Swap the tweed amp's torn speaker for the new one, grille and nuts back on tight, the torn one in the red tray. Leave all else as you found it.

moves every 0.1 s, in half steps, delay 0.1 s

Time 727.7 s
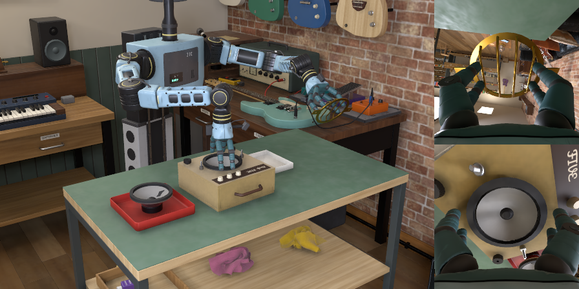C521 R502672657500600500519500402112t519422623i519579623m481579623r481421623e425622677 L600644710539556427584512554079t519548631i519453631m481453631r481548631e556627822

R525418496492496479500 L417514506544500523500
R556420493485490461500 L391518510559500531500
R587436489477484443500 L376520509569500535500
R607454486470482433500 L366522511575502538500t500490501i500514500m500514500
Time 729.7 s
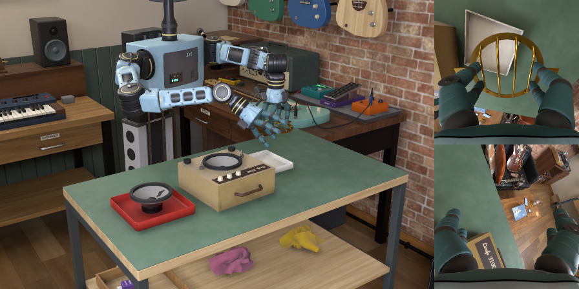C521 R546649650577556471513441420112t519422624i519579623m481579623r481421623e424627678 L551659709500600500564500577079t519547632i519453631m481453631r481548631e537616784

B503479480
B504464466
B505452454
B505445448
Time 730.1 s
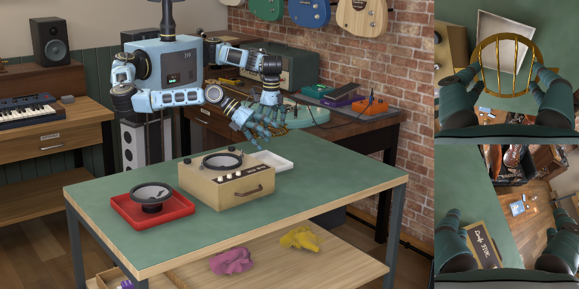C521 R535649640576556467509440420112t519422624i519579623m481579623r481421623e413627672 L543659698500600499568501573079t519547632i519453631m481453631r481548631e532616772

B504442445
B504449451
B504461461
B503476475
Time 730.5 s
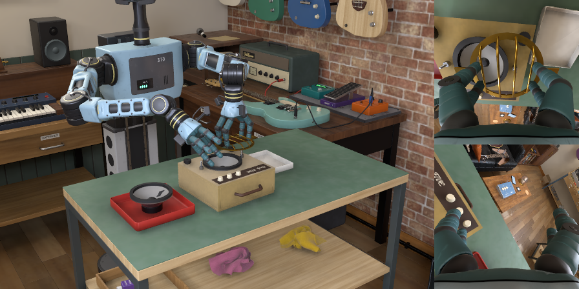C521 R493650608571556457497441419112t519422624i519579623m481579623r481421623e384627659 L509658664501600500578499563079t519547632i519453631m481453631r481548631e513616742

B501490489
hold
hold
hold
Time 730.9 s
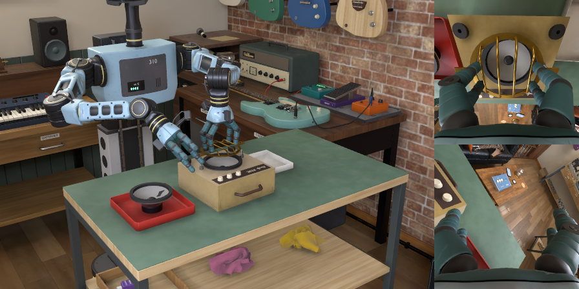C521 R482649601568556453493441420112t519422624i519579623m481579623r481421623e375627656 L501658657501600500581499559079t519547632i519453631m481453631r481548631e508616733

hold
R494502497500500500500
R496500502
hold
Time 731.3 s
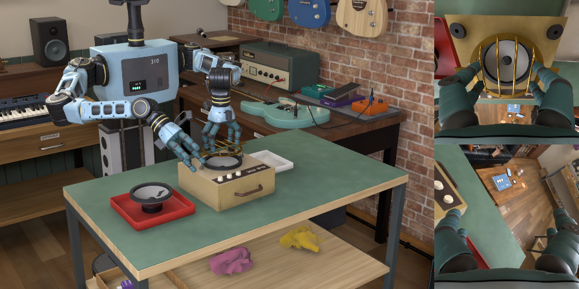C521 R483650601568556453493441420112t519422624i519579623m481579623r481421623e375627657 L501659657500600500581500559079t519547632i519453631m481453631r481548631e507616733

hold
L502502504
hold
hold
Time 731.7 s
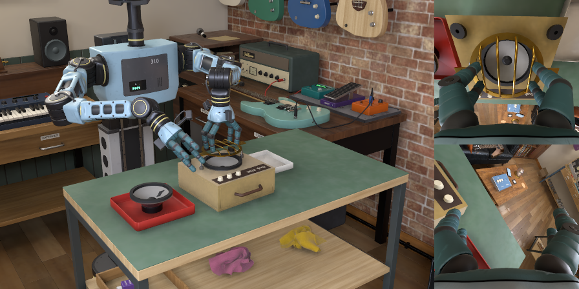C521 R483649601568556453494441420112t519422624i519579623m481579623r481421623e375627657 L502658657500600500581500559079t519547632i519453631m481453631r481548631e507616733

hold
hold
L500514506
L500528506
L499528504
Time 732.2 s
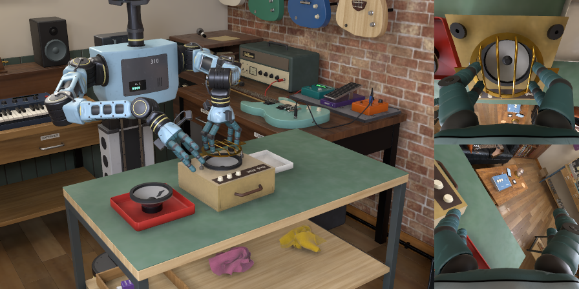C521 R483649601568556453494441420112t519422624i519579623m481579623r481421623e375627657 L501659657500600500581500559079t519547632i519453631m481453631r481548631e507616733

L500520503
hold
hold
hold
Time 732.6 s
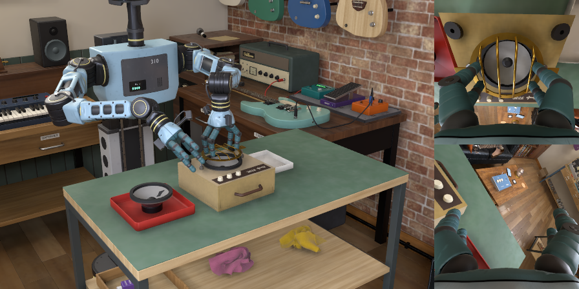C521 R483649601568556453494441420112t519422624i519579623m481579623r481421623e375627657 L501662657500600500581500559079t519547632i519453631m481453631r481548631e507618733

hold
hold
L500500506
hold
hold
L500500506
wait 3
